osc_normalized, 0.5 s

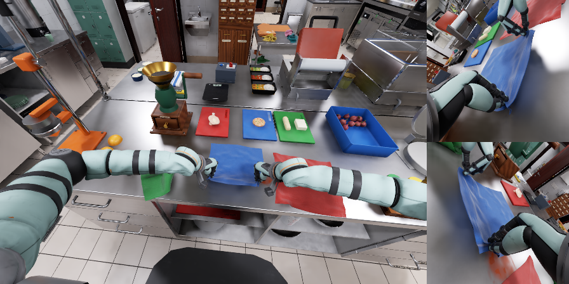R 434 -134 911, 0 1 -100, 85 52 1, 0, tips 11 31 105, 20 39 104, 3 42 106. L 435 54 911, -1 0 -100, -80 60 0, 0, tips 11 -37 103, 20 -37 104, 3 -38 105. Base. Head 6 46. Camera 89 7 1488, 67 7 -74, 10 -100 0

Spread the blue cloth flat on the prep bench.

[-0.148, -0.003, -0.154, -0.008, 0.003, 0.029, 1.00, 0.000, 0.000, 0.000, 0.000, 0.000, 0.000, 0.000, 0.000, 0.000, -0.145, 0.000, -0.151, 0.001, -0.001, -0.024, 0.99, 0.000, 0.000, 0.000, 0.000, 0.000, 0.000, 0.000, 0.000, 0.000, 0.000, 0.000, 0.000, 0.000, 0.000]
